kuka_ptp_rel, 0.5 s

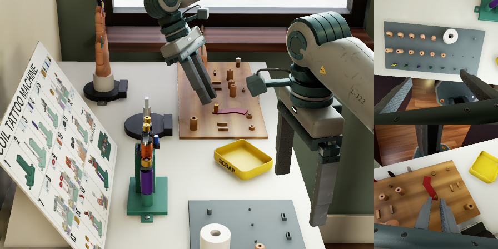R joints 68 61 -78 90 107 -92 -112, 504 -385 49, -37 34 -87, 66 75 1, 21. L joints 78 42 -70 118 88 -105 75, 528 195 178, 0 0 -100, 0 -100 0, 128. Torso joints 696. Base. Camera 914 925 767, -23 -83 -50, -97 25 1

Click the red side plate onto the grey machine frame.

R: PTP_REL {A1 -1.52, A2 -0.11, A3 -0.23, A4 0.84, A5 -0.84, A6 1.50, A7 -0.11}
